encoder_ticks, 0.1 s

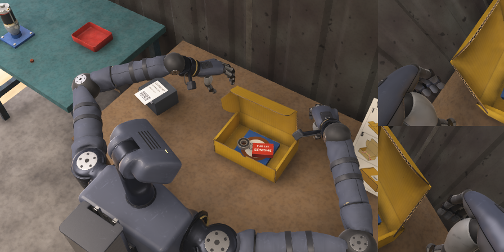R joints 99 62 -89 99 93 -43 3, 619 -228 198, 25 18 -95, 77 55 31, 54, tips 15 13 124, 21 81 125, 4 82 126, -13 82 122, -28 84 109. L joints 95 50 -84 101 77 -47 22, 620 129 197, 25 -18 -95, -77 56 -31, 55, tips 15 -12 125, 21 -82 126, 4 -82 126, -12 -83 121, -27 -85 109. Torso joints 558. Base. Camera -316 -533 1370, 47 43 -77, 58 -81 -9
3176,2748,1032,3174,3106,1560,2086,54,15,13,124,21,81,125,4,82,126,-13,82,122,-28,84,109,3130,2615,1092,3201,2928,1517,2295,55,15,-12,125,21,-82,126,4,-82,126,-12,-83,121,-27,-85,109,558,0,0,2048

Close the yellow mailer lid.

3179,2720,1029,3186,3063,1561,2146,54,15,12,124,21,81,125,4,82,126,-13,82,122,-28,84,109,3131,2579,1092,3199,2895,1507,2340,56,15,-11,124,21,-82,126,4,-83,126,-13,-83,121,-27,-85,109,558,0,0,2048
